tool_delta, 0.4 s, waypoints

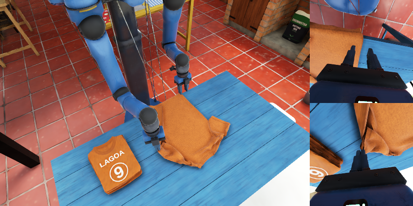R -45 813 360, 11 98 -17, 98 -8 19, 1. L 121 844 751, 7 99 -12, 86 0 51, 37. Base. Camera 1676, -6 79 61, 100 7 0

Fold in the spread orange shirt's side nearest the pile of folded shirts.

R496478524503505509499 L500500500 B500500500
